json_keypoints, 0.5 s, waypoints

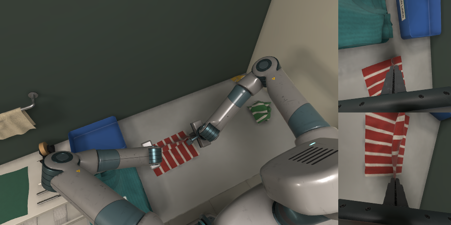R 566 -81 141, 50 0 -87, 87 0 50, 2. L 573 180 128, 49 0 -87, 87 0 49, 2. Base. Camera 73 249 1119, 56 -23 -79, -42 -91 -4
{"right": {"points": [506.2, -81.4, 245.2, 556.5, -81.3, 135.7, 575.3, -81.4, 146.5]}, "left": {"points": [513.6, 179.8, 232.7, 582.3, 179.9, 133.7, 563.2, 180.0, 122.9]}, "base": [0.0, 0.0, 0.000]}

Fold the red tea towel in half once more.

{"right": {"points": [472.6, -82.7, 198.9, 516.0, -83.3, 86.6, 534.0, -83.3, 95.3]}, "left": {"points": [481.6, 176.5, 192.6, 543.5, 176.8, 89.3, 525.6, 176.9, 80.5]}, "base": [0.1, -0.3, 0.000]}
